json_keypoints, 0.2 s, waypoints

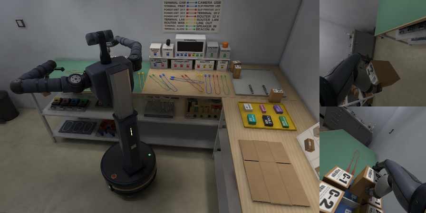R 764 -271 184, 24 21 -95, 72 62 32, 51, tips 15 13 124, 23 79 125, 6 79 125, -10 43 56, -22 41 51. L 466 397 221, -9 49 -87, -99 -17 0, 73, tips 15 -1 124, 24 -89 126, 6 -90 125, -10 -43 56, -22 -42 51. Base. Camera -1222 477 1091, 64 -46 -62, -60 -80 -3
{"right": {"points": [735.2, -296.5, 298.2, 738.1, -293.1, 173.2, 788.9, -249.5, 195.6], "thumb": [14.8, 13.4, 124.4], "index": [23.4, 79.0, 125.1], "middle": [5.7, 79.0, 124.9], "ring": [-9.9, 43.0, 56.1], "little": [-21.7, 41.4, 50.7]}, "left": {"points": [476.1, 337.4, 325.0, 419.8, 388.7, 221.2, 511.6, 404.7, 221.2], "thumb": [14.6, -1.3, 124.2], "index": [23.7, -89.5, 125.5], "middle": [5.9, -89.6, 125.2], "ring": [-10.3, -43.1, 55.8], "little": [-22.0, -42.2, 50.9]}, "base": [0.0, 0.0, 0.000]}

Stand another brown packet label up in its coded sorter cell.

{"right": {"points": [734.3, -296.9, 273.0, 742.7, -288.9, 150.3, 782.9, -254.4, 168.1], "thumb": [16.1, 39.3, 119.5], "index": [22.6, 67.6, 123.5], "middle": [5.4, 67.5, 122.4], "ring": [-10.0, 43.2, 56.0], "little": [-21.3, 41.4, 50.7]}, "left": {"points": [475.8, 337.1, 325.5, 426.8, 389.7, 221.7, 504.0, 403.2, 221.7], "thumb": [16.0, -28.5, 123.4], "index": [22.8, -75.6, 125.3], "middle": [6.3, -76.7, 124.1], "ring": [-10.6, -42.6, 55.5], "little": [-21.6, -42.2, 50.8]}}
